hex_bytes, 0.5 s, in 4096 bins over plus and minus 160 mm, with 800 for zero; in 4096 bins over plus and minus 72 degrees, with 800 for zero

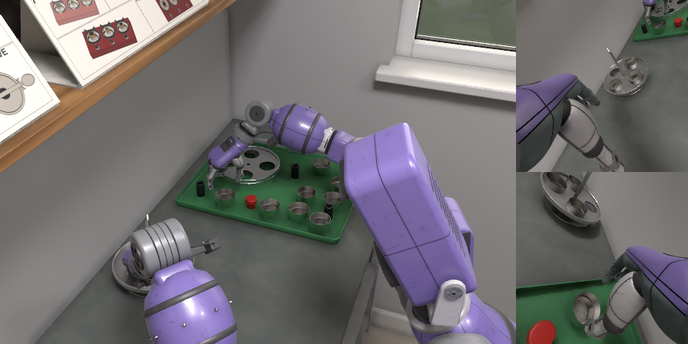R -95 869 1217, -6 99 12, -90 0 -44, 43, tips 15 7 124, 15 86 125, 6 43 74, -10 40 66. L -183 726 685, -1 100 0, 51 1 -86, 66, tips 15 9 124, 15 -101 125, 6 -44 74, -10 -40 66. Base. Camera 952, 0 57 82, 100 0 0

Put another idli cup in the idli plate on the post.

8037D09B480A7F07FE9D28028488008037B3800800800800800800800800800800800800800500800800800800800800800800800800800800800800800
